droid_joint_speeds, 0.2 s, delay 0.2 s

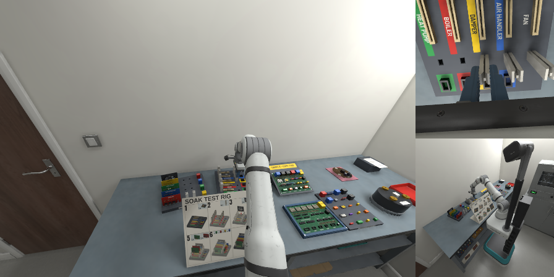R joints 16 54 74 0 53 -100, 697 -177 92, 0 1 -100, 100 -10 0, 13. Torso joints 583. Base. Camera 13 136 791, 86 -13 -49, -15 -99 0

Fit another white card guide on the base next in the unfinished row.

[0.00, -0.05, 0.00, 0.00, 0.05, 0.00, 0.77, 0.001, 0.000, 0.000, 0.00]
